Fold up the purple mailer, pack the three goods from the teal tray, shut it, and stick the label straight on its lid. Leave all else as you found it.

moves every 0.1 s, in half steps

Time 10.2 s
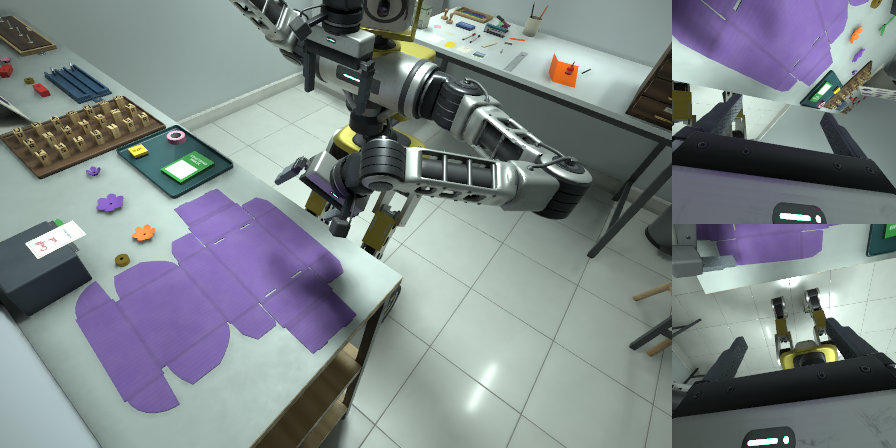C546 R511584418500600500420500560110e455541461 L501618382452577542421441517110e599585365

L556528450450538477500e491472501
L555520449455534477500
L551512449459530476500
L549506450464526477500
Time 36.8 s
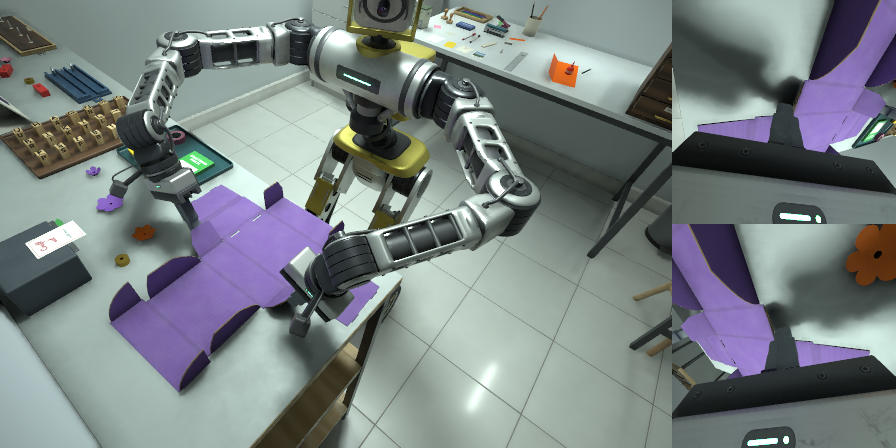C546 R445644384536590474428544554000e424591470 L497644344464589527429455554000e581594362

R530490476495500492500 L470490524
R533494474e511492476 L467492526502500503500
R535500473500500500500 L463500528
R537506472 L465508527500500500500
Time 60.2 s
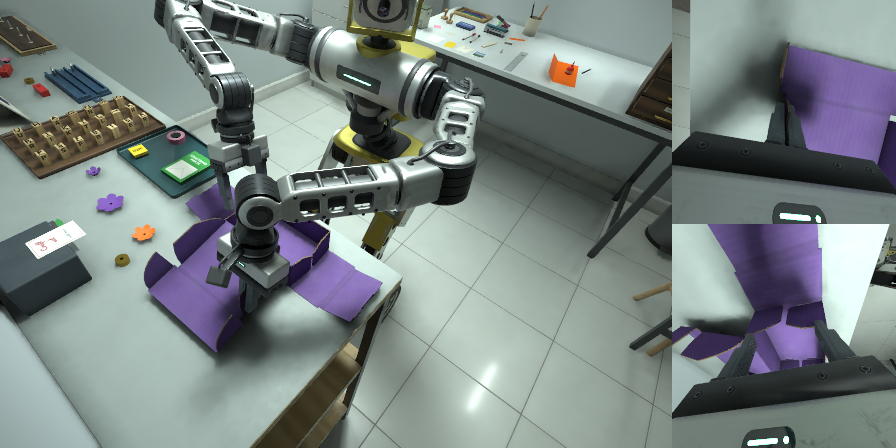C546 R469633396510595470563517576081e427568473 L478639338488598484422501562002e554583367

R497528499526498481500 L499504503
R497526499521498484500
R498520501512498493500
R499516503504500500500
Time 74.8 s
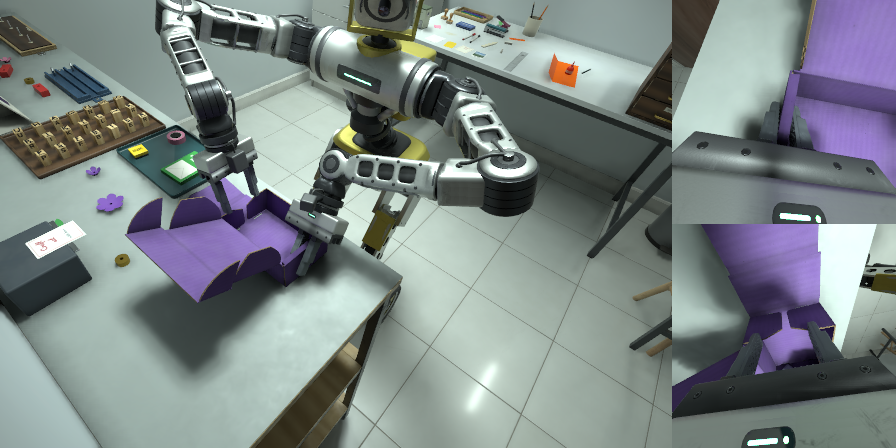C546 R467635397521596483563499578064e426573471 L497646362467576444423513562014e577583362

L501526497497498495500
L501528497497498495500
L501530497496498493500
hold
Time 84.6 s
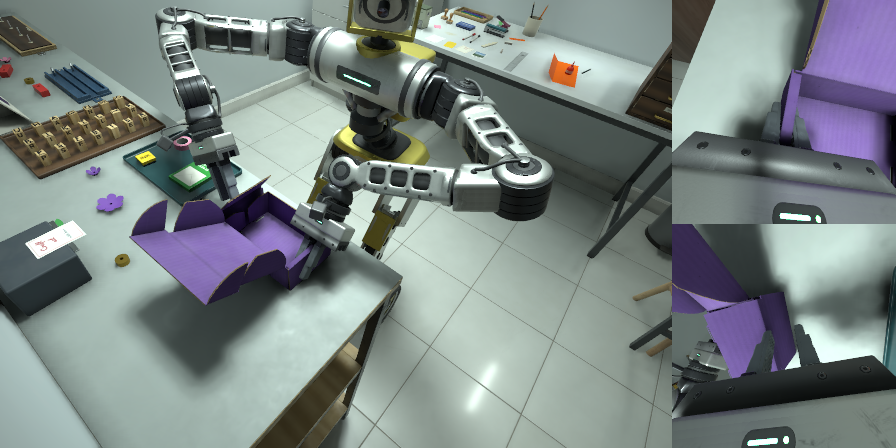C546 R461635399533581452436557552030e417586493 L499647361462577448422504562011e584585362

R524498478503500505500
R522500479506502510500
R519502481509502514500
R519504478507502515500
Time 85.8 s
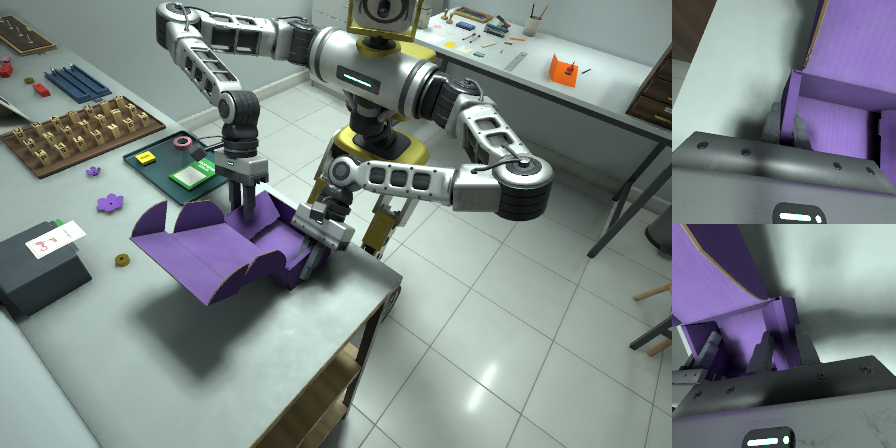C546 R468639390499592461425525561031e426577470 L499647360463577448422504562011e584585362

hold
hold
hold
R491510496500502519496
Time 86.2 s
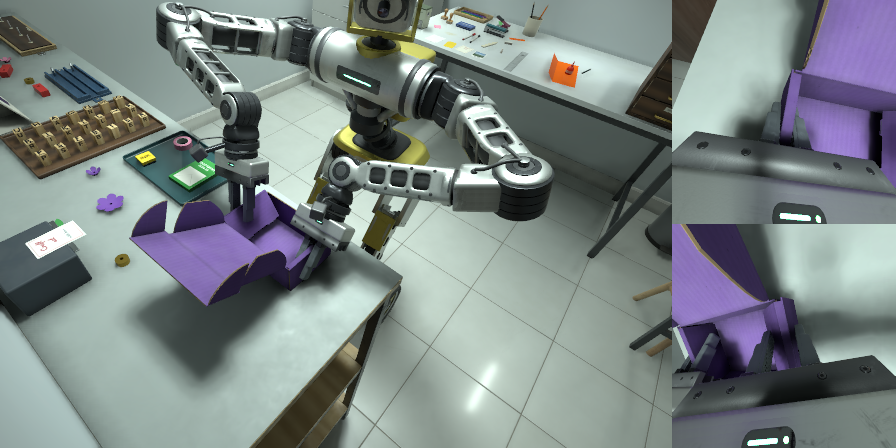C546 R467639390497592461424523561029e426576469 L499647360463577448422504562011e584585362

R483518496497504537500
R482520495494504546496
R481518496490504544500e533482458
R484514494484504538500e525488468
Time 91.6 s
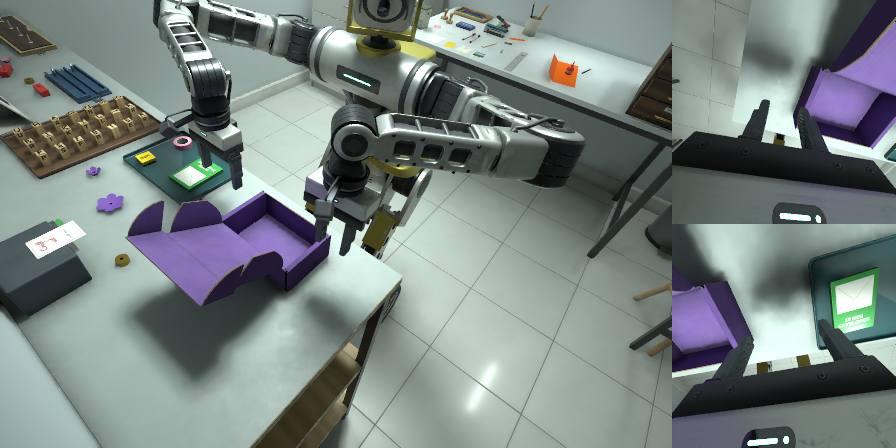C546 R454630411500600500424500565091e424571477 L515620357496600494417500556040e589571365

L561492450510484494500
L557492455507486493500
L536494470504492495500
hold
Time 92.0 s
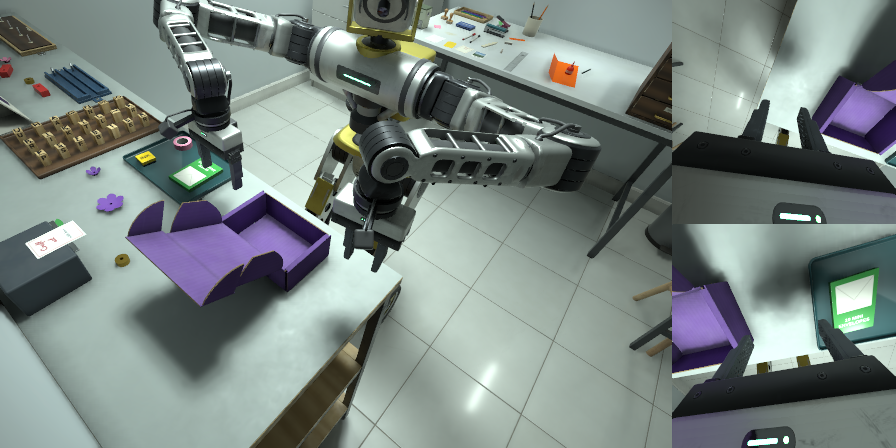C546 R454630411500600500424500565091e424571477 L526618348499600500413500549040e595573366

hold
L500502500
hold
hold
R503536501
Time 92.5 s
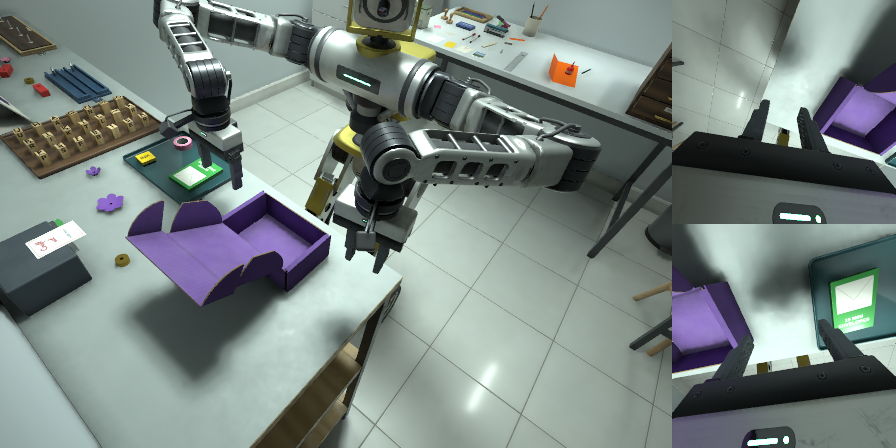C546 R454630411500600500424500565091e424571477 L526618348500600500413500548040e595573366

R503572501
R503586498499502498500e495536489
R502576499e498528489
R498554504
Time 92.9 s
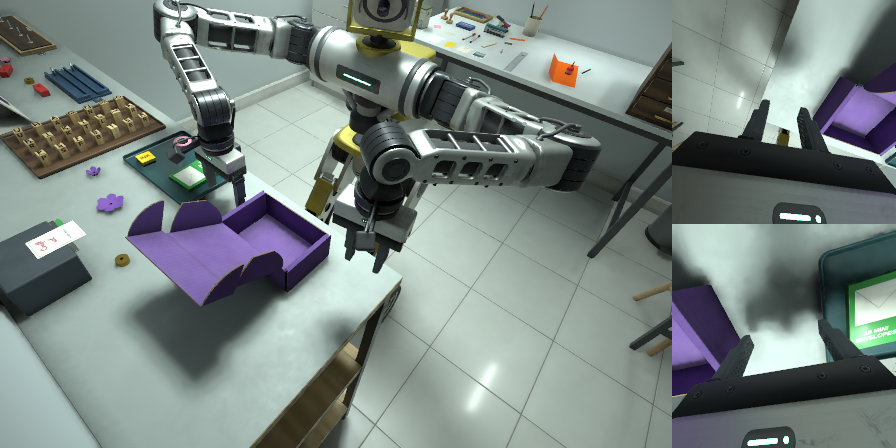C546 R455645411500600500424500565091e423577475 L526618348500600500413500548040e595573366

R489532509
R482514516
R476506522
R474500523
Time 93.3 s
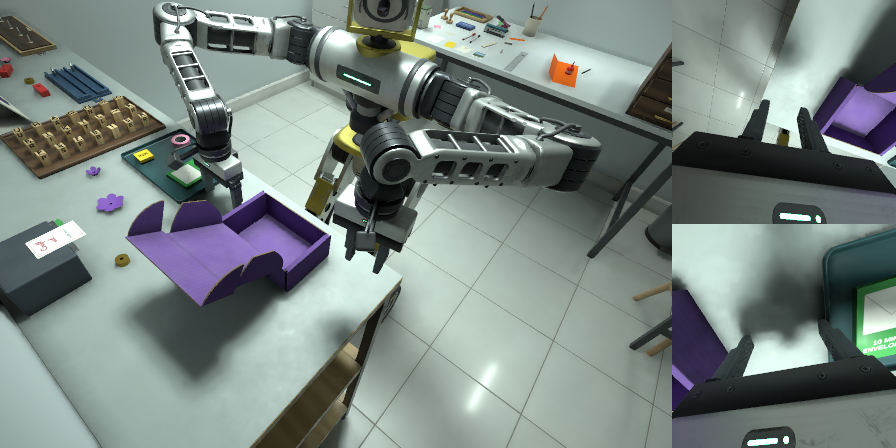C546 R451650414500600500424500565091e421579478 L526618348500600500412500548040e595573366

R473496522
R478480518
R483464518
R468454532500498500500
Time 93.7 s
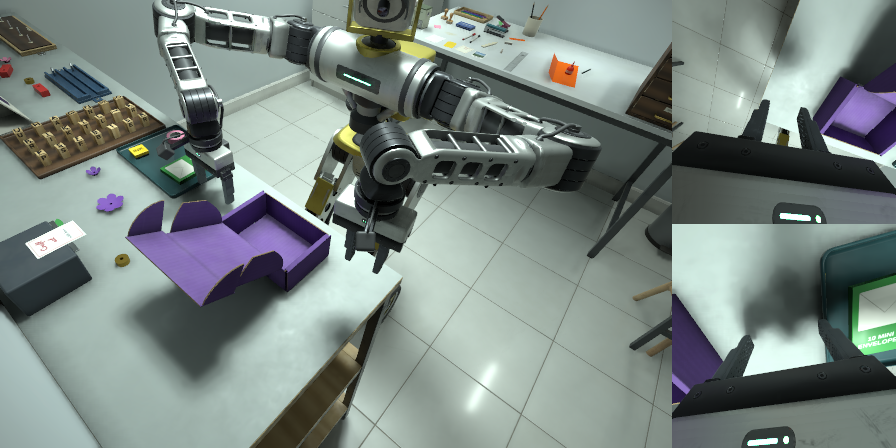C546 R447646418500600500424501565091e420578484 L526618348500600500412500548040e595573366

R449454554500496500500
R436458567502494499500
R432462572502494499500e494494589
R430466573501494502500 L500500500
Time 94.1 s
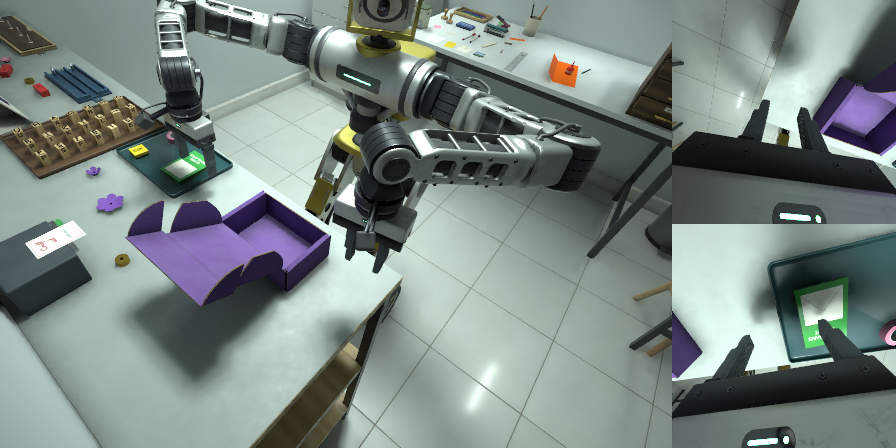C546 R434636431501600500422501563091e417576502 L526618348500600500413500548040e595573366

R435468569
R458480543500498500500
R484494515
hold
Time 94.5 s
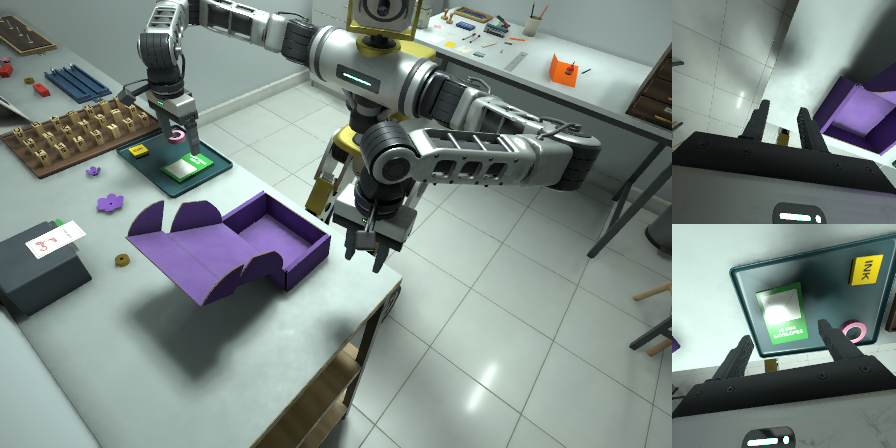C546 R425632441501600499421501561091e418578513 L526618348500600500412500548040e595573366

hold
R502500499
hold
hold
hold
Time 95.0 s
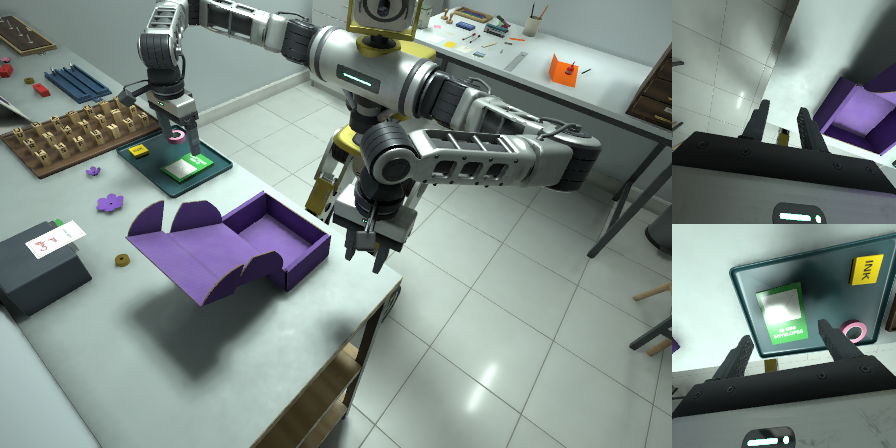C546 R425632441500600500421501561091e418577513 L526618348500600500412500548040e595573366

hold
hold
R500498500
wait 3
R500528500
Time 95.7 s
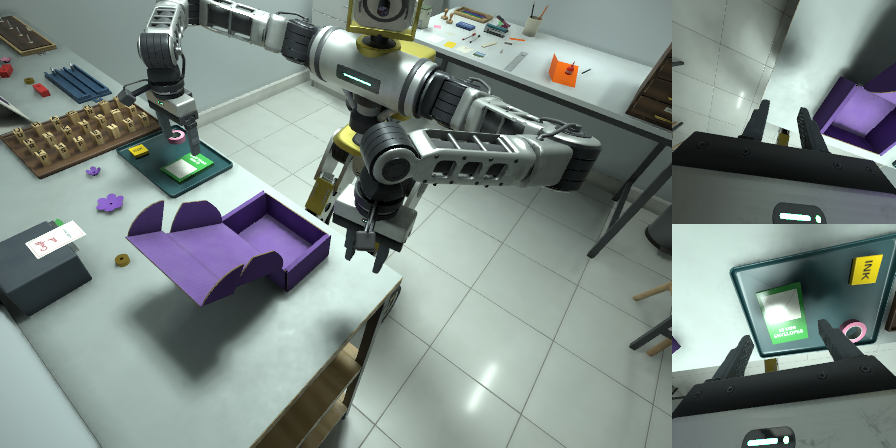C546 R425632441500600500421501561091e418577513 L526618348500600500413500548040e595573366

R498556501
R498566501
R498560501501500502500
R500548500
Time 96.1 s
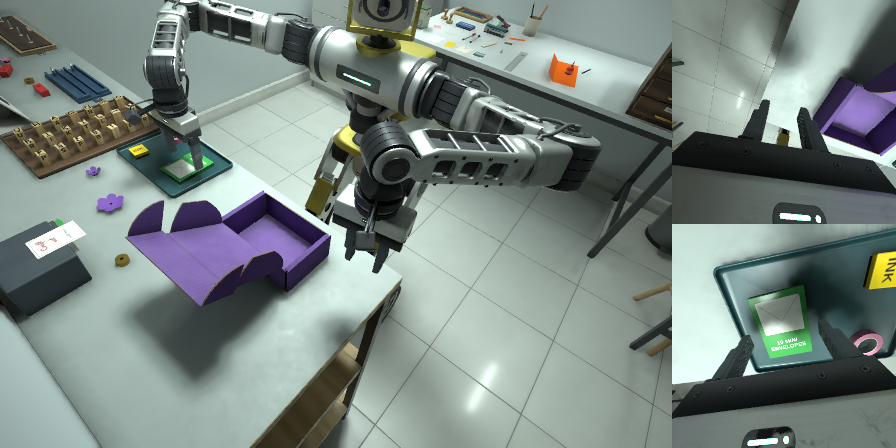C546 R424644441500600500421500561091e417582512 L526618348500600500413500548040e595573366

R500538500
R500520500
hold
R500500500
hold
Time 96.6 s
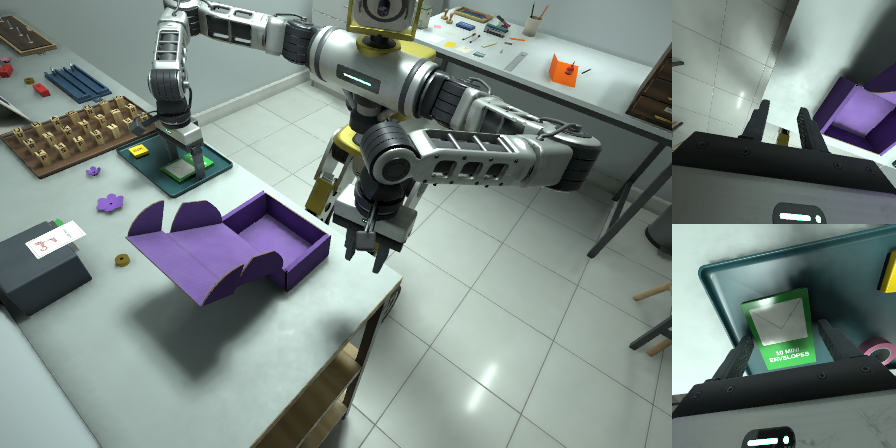C546 R425649441500600500421500561091e417583511 L526618348500600500412500548040e595573366

R500500500500500500497
hold
R500500500500500500497
hold
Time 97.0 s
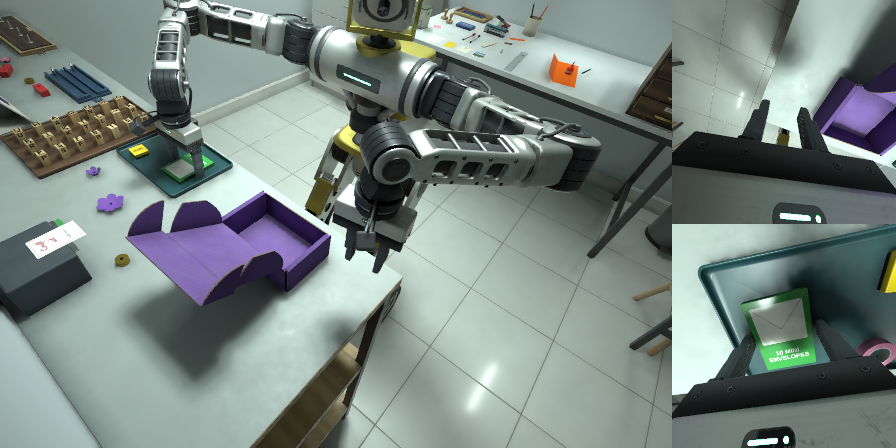C546 R425649441500600500421500561085e417583511 L526618348500600500412500548040e595573366

R500500500500500500497
hold
R500500500500500500497
hold
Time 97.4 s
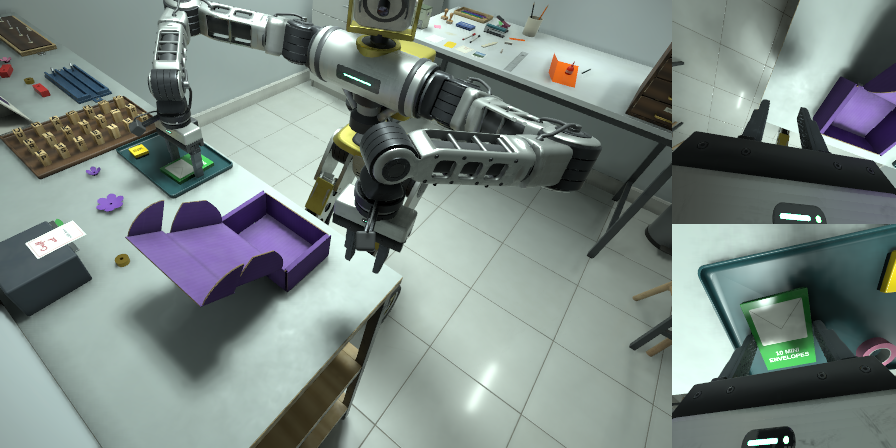C546 R425649441500600500421500561079e417583511 L526618348500600500412500548040e595573366

R500500500500500500497
hold
R500500500500500500497
hold
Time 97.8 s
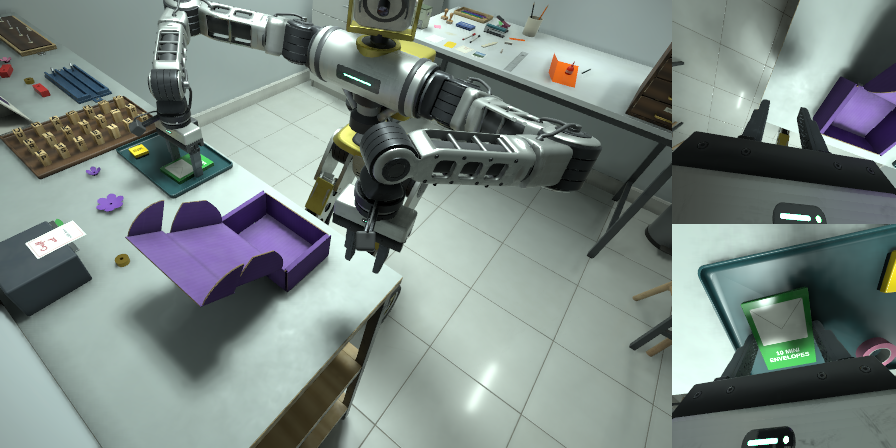C546 R425649441500600500421500561074e417583511 L526618348500600500412500548040e595573366

R500500500500500500497
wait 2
R500464500e503482501
R502426499e505468504
R510408489
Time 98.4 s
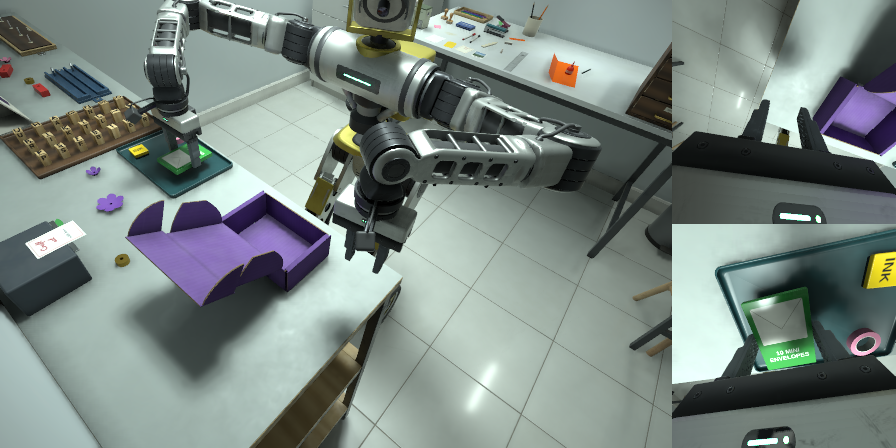C546 R425639440500600500421500561074e417580512 L526618348500600500412500548040e595573366

R521412477
R546434450
R570458427502502499500
R584478412e512466395
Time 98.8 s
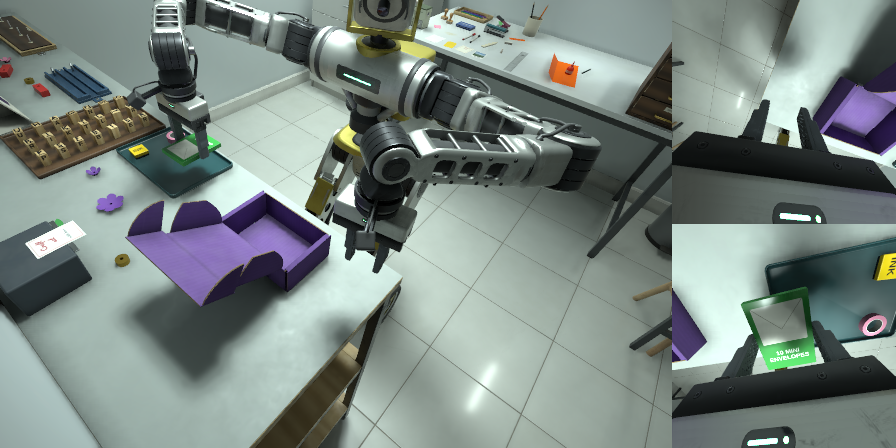C546 R436627429500600501421499562074e418573501 L526618348500600500412500548040e595573366

R588488407500502500500e522468389
R591494407e530476391
R588496411497502499500e537486394
R584498416e542488402
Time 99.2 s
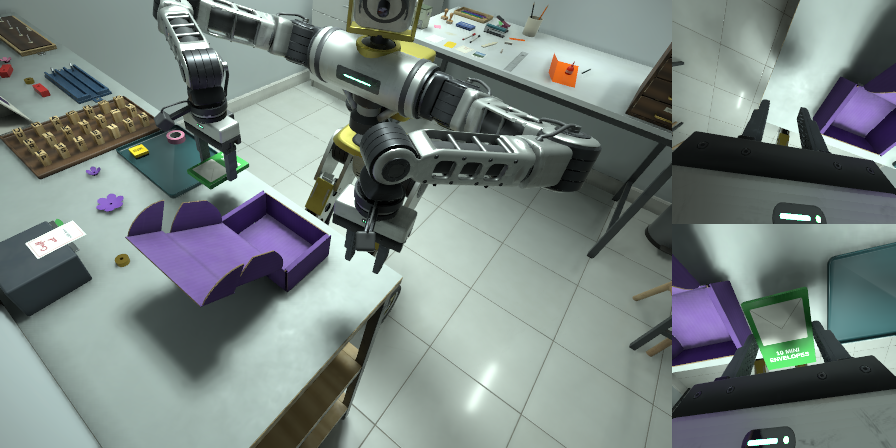C546 R455625410500600501422499563074e425568478 L526618348500600500412500548040e595573366

R579500422499502498500
R574502427
R571504429
R570506432
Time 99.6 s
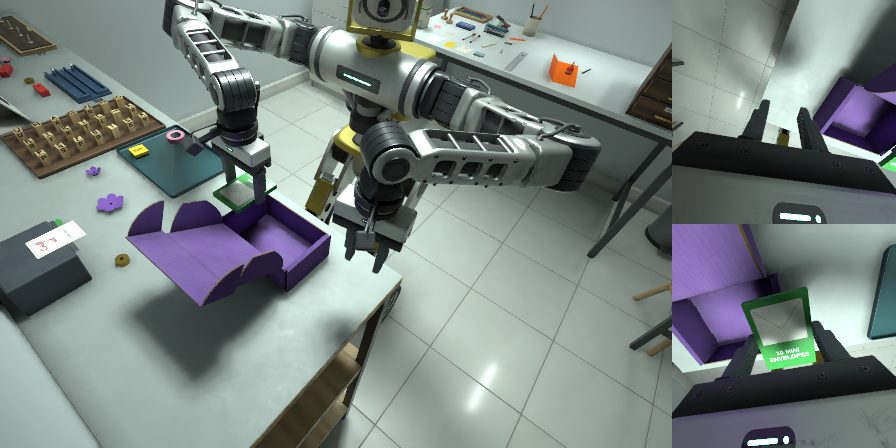C546 R471626394500600501423500563074e436567459 L526618348500600500412500548040e595573366

R570506435
R568504436
R564504441
R542504462
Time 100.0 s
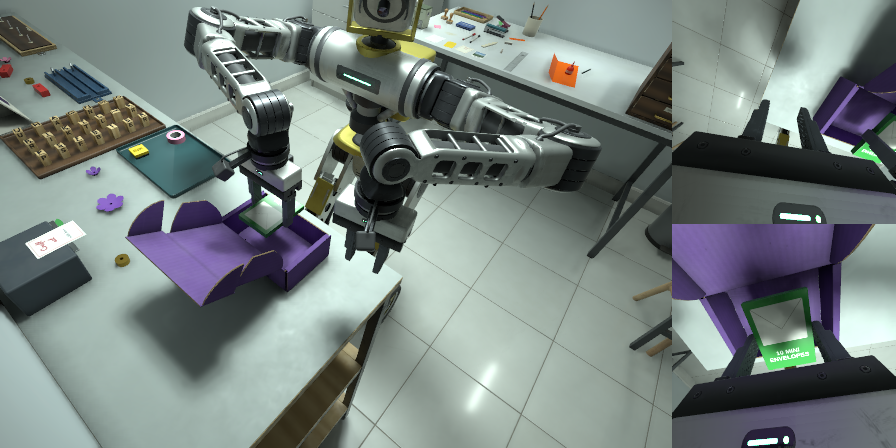C546 R486627381500600501422500563074e449569445 L526618348500600500412500548040e595573366

hold
hold
hold
hold
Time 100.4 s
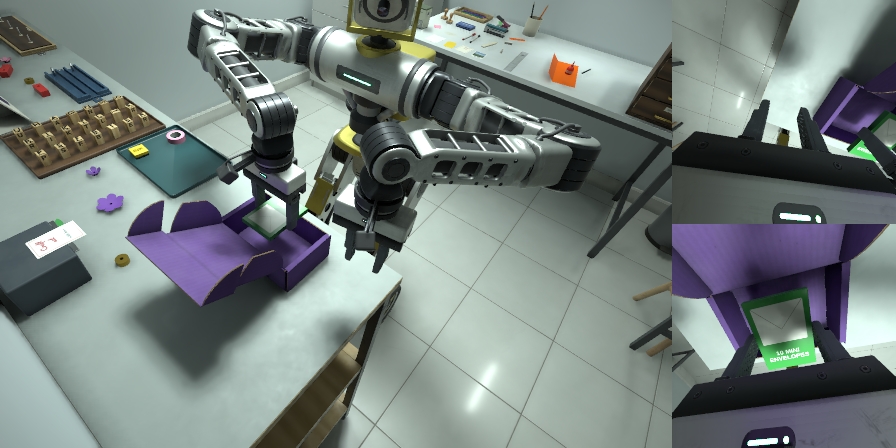C546 R486627381500600500423500563074e451570444 L526618348500600500413500548040e595573366

R495530496
R491562494e497524495
R492582495
R497580499
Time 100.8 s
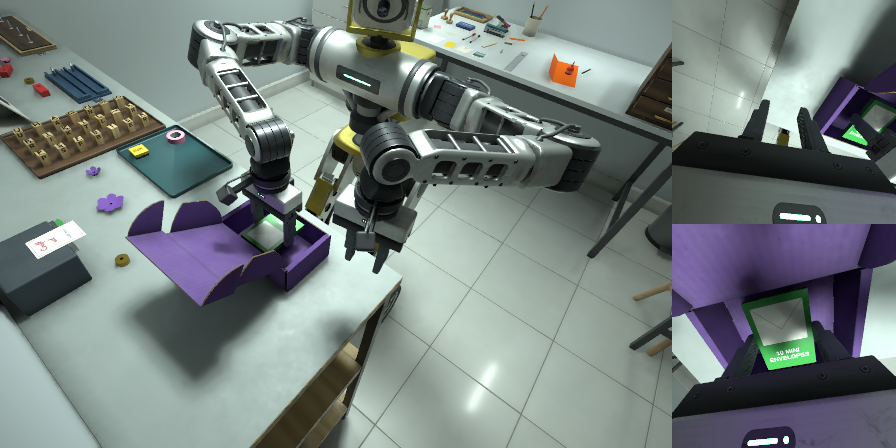C546 R485640380500600501423500563074e451574443 L526618348500600500412500548040e595573366

R501570502
R500552500
R500528500
hold
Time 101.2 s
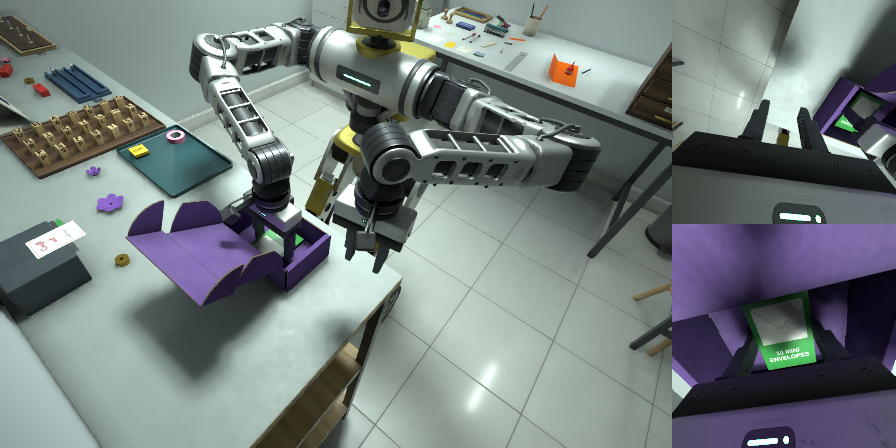C546 R485649380500600500423500563074e450580442 L526618348500600500412500548040e595573366

hold
hold
R500500500500500500513
hold
hold
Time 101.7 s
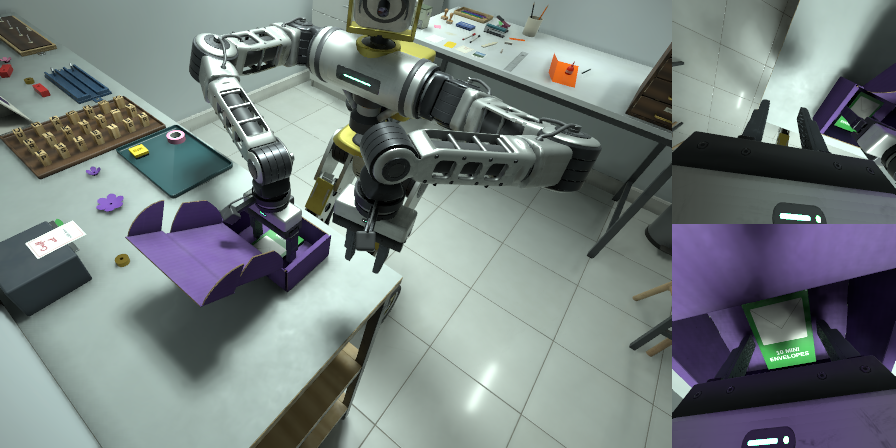C546 R485649380500600500423500563087e450580442 L526618348500600500412500548040e595573366

hold
R500494500
R500460500
R500424500
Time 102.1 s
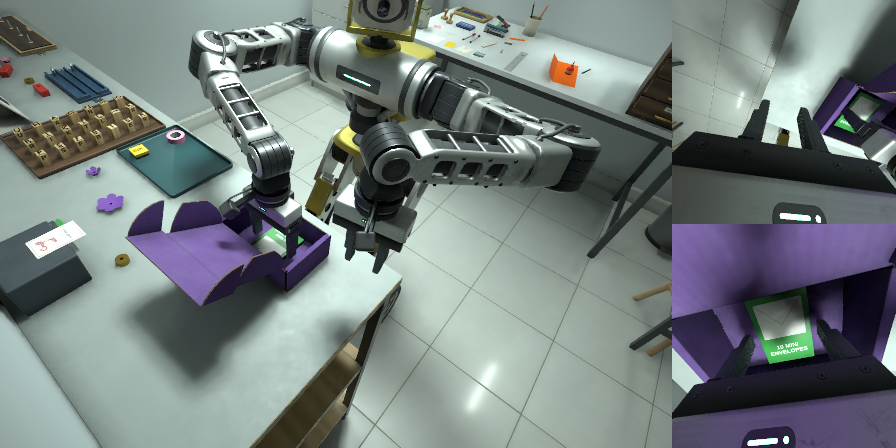C546 R485646380500600500423500563087e450579442 L526618348500600500412500548040e595573366

R495406503
R487408513
R457430541
R428454569e432466572
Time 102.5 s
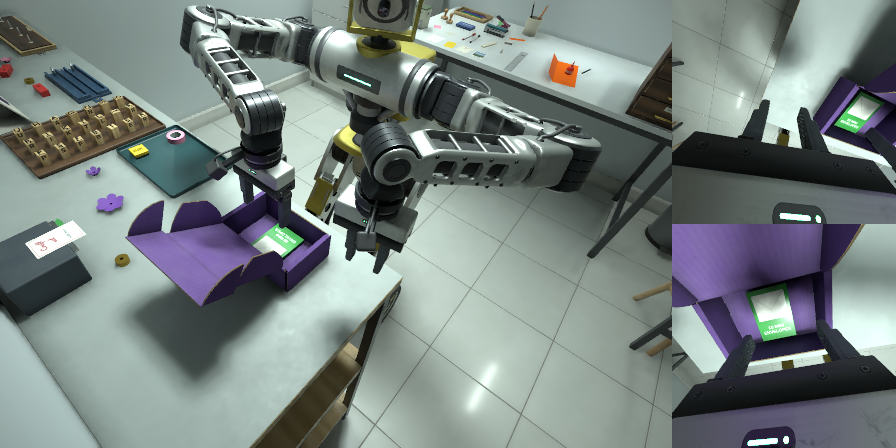C546 R479627386500600500422500563087e447570447 L526618348500600500412500548040e595573366

R406476588e418476592
R399490595
R396500597
R392504592503502501500
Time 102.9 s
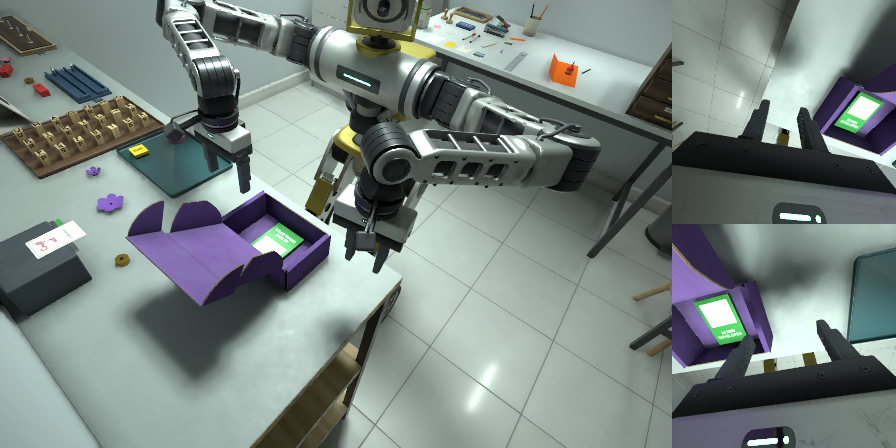C546 R457625405500600500423500563087e429567468 L526618348500600500412500548040e595573366

R389508587501504502500
R388510585500504500500e460514608
R387512583500504500500
R387512583503504501500
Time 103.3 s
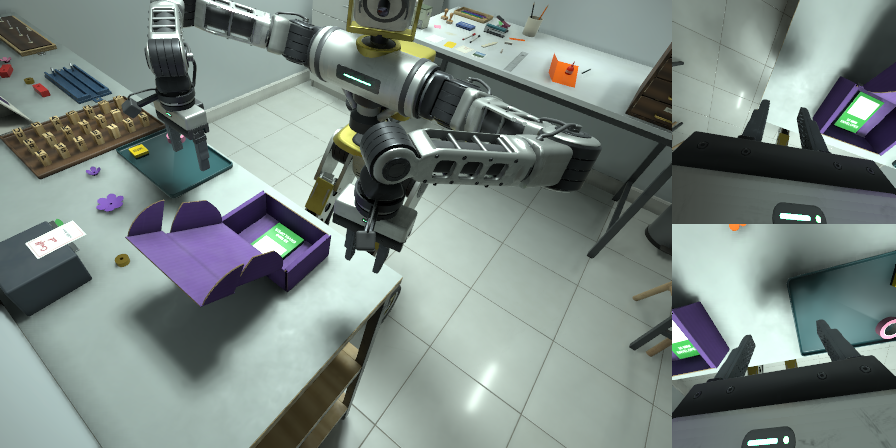C546 R436626421500600499424501565087e420571491 L526618348500600500412500548040e595573366

R387512583503506501500
R386510582
R386510582500504500500e500520578
R389512582501504502500e504516571
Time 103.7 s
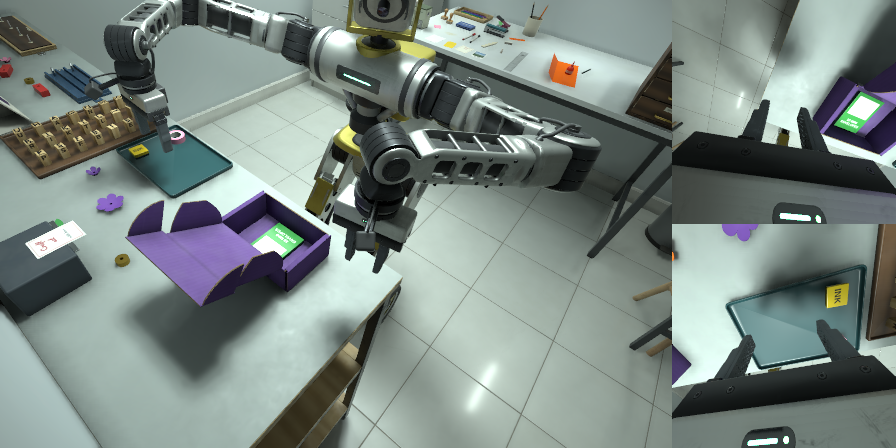C546 R409629440501600500427501568087e418577510 L526618348500600500412500548040e595573366

R389510582501506502500e505518556
R394508576e505516542
R433506547
R477502517
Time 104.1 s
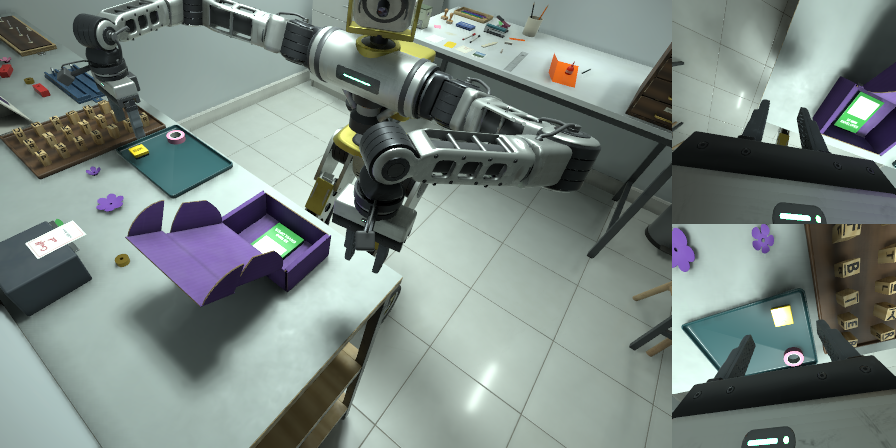C546 R391631453501600500428500570087e418580519 L526618348500600500413500548040e595573366

hold
hold
hold
R501530497500502500497
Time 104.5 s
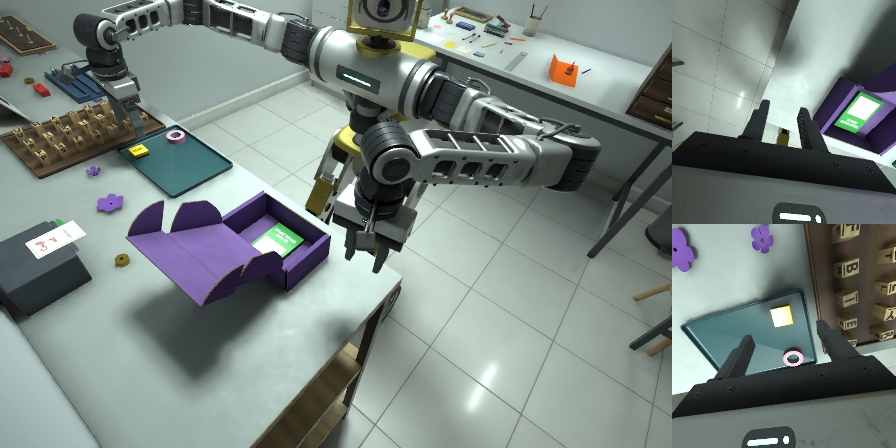C546 R391631453500600500428500570087e418580519 L526618348500600500412500548040e595573366

R500560496
R501570497500502500500
R502560499
R502550499
